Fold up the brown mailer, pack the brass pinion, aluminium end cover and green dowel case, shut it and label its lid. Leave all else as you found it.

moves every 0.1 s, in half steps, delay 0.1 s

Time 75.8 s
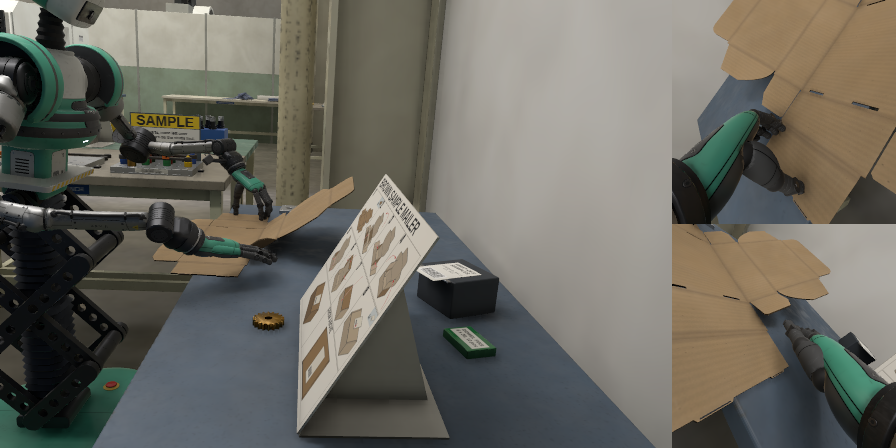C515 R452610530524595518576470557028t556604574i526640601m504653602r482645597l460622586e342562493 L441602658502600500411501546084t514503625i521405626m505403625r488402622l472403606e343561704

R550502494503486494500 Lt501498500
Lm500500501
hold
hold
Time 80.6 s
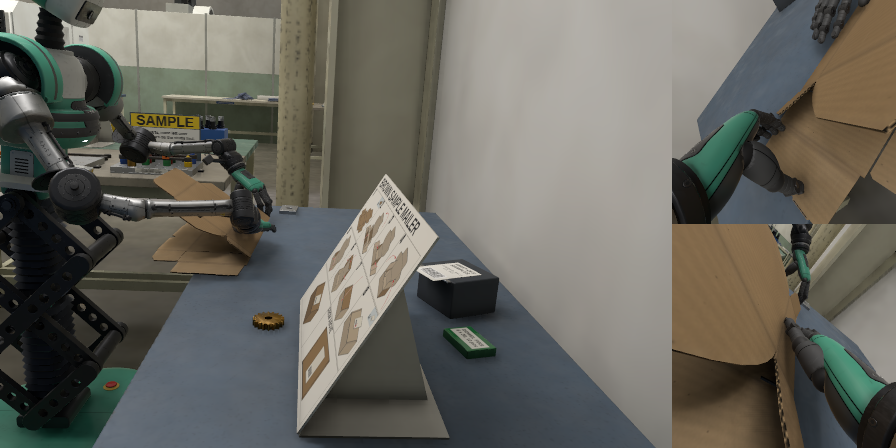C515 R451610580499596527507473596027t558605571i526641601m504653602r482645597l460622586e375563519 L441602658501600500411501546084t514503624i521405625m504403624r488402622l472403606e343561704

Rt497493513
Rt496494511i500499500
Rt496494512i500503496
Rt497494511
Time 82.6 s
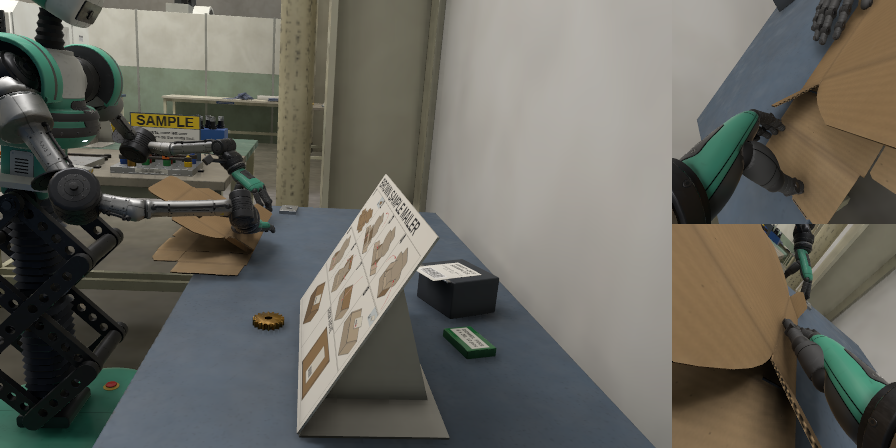C515 R450610580500596526507474596029t558603573i526641600m504653602r482645597l460622586e375563519 L441602658501600500411501546084t514503624i521404625m504403624r488402622l472403606e343561704

Ri500503496
hold
Rt490497510
Ri501503496
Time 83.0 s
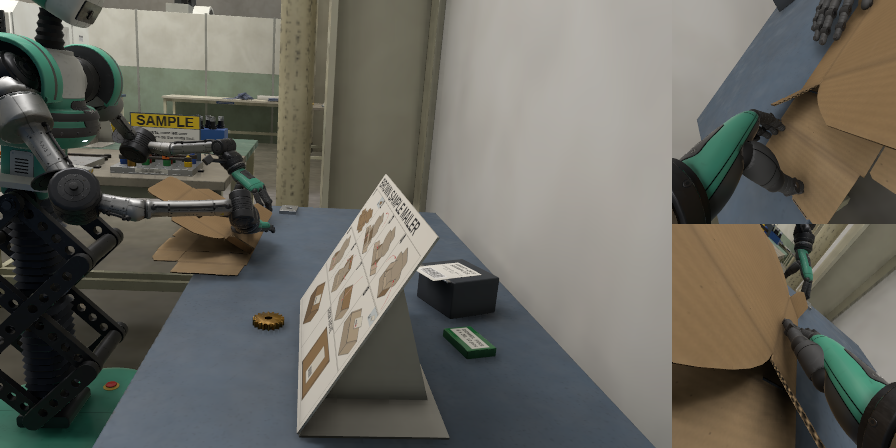C515 R450610580500596526506474596029t558603573i526641601m504653602r482645597l460622586e375563519 L441602658501600500411501546084t514503624i521404625m504402624r488402622l472403606e343561704

Rt489497511i500499500
Rt488497511i501503496
Rt487497510
Rt488497510
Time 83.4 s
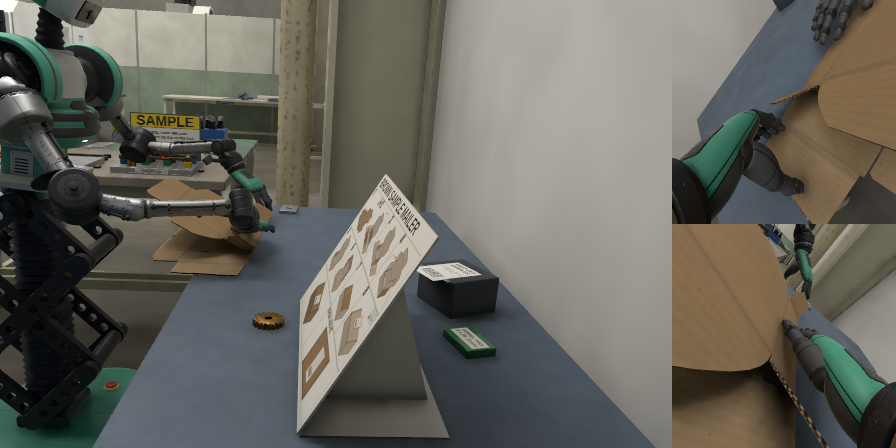C515 R450610581500596526506474596029t558603575i526640602m504653602r482645597l460622586e375563519 L441602658501600500411501546084t514503624i521404625m504402624r488402622l472403606e343561704

Rt488497510i500503496
Rt487498510i500499500
Ri500503496
hold
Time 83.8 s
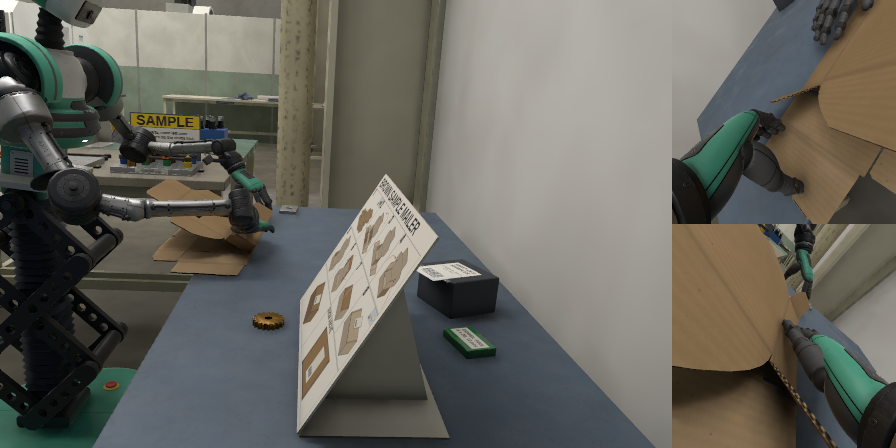C515 R450610581500596526506474596029t558603575i526640601m504653602r482645597l460622586e375563519 L441602658501600500411501546084t514502624i521404625m504402624r488402622l472403606e343561704

Rt487499508
Rt489499507
Rt491498507i500499500
Rt492498506i500502497
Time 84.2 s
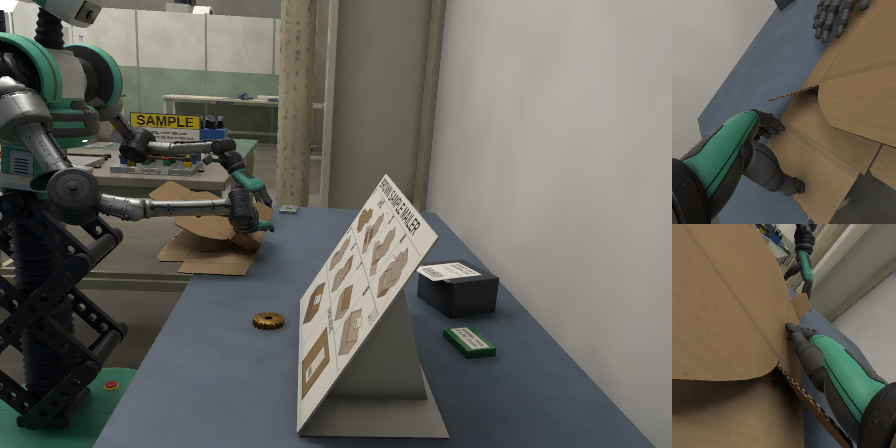C515 R450610580500596527505473596027t551605576i526641600m504653602r482645597l460622586e375563518 L441602659501600501411501546084t515503625i520404625m503402624r488402622l472403606e343561704

Rt495497507i500500499
Rt495496508i501504495
Rt495496508i501504495
Rt497496507i501504494
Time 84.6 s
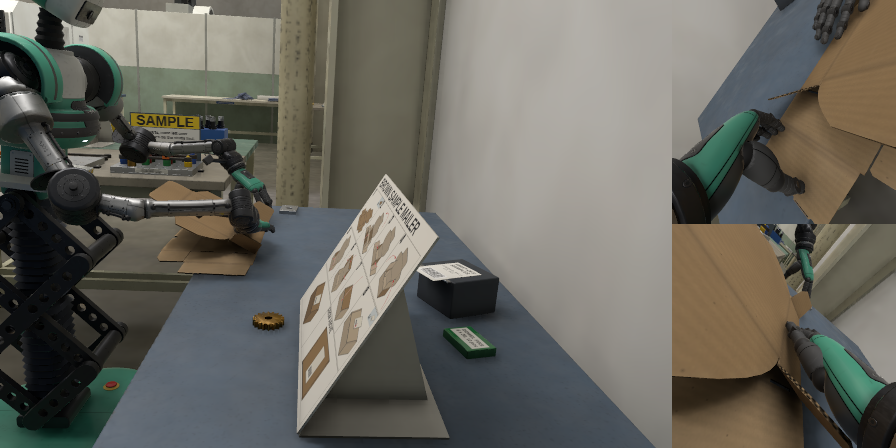C515 R450610580501597526506474596026t552605575i526640601m504653602r482645597l460622586e375563518 L441602659501600500411501546084t515503624i520404625m503403624r488402622l472403606e343561704

Rt495496507
Rt496496507i500500499
Rt497496507
Rt496496507
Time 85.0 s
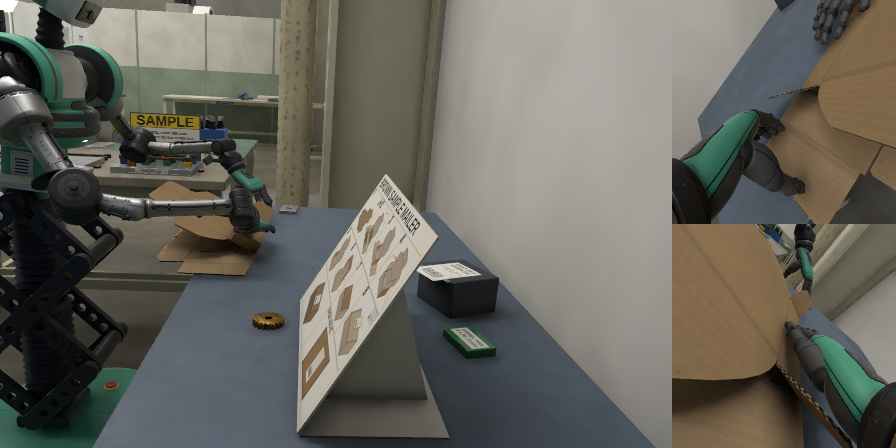C515 R451610580501597525506475597027t553604575i527640601m504653602r482645597l460622586e375563518 L441602659501600500411501546084t515503624i520405625m503403624r488402622l472403606e343561704

Rt497496507i500504495
Rt497497506i500504494
Rt497497506
Rt497497506
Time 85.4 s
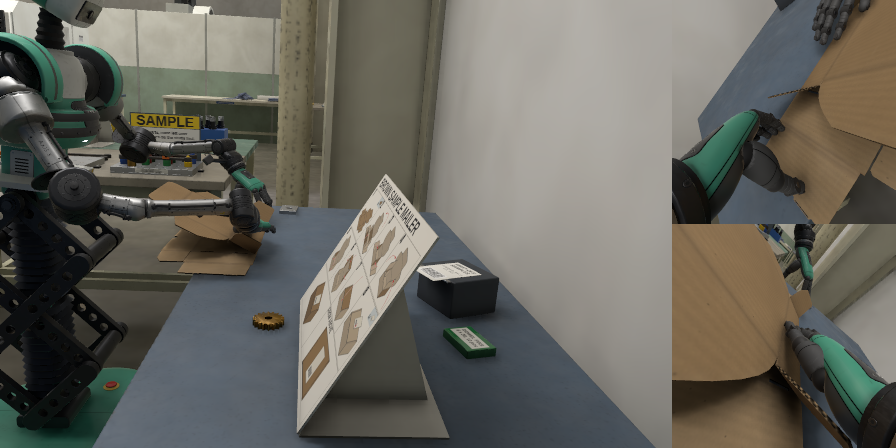C515 R451610580501597525507475597028t554604575i526641600m504653602r482645597l460622586e375563519 L441602659501600500411501546084t515503624i520405625m503403624r488402622l472403606e343561704

Rt496497506i500500499
R504522499494500497500
R510522500494498497500
R516520501494496497500t495498506i501504495
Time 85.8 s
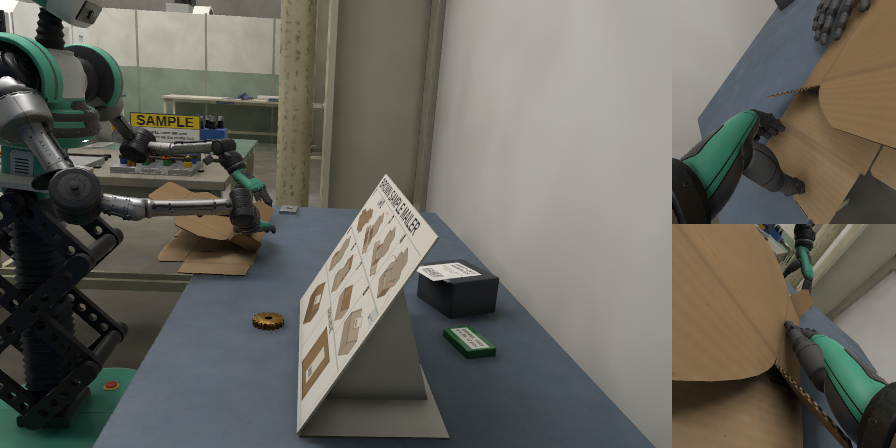C515 R451611580501597525507475597028t554604575i526640602m504653602r482645597l460622586e375563519 L441602659501600500411501546084t515503624i520405625m503403624r488402622l472403606e343561704

R520520499494496497500i501504494
R522518500492496497500t494498506i501505493
R525518498492496497500t493498507i500503496
R525512496t491499507i500499500
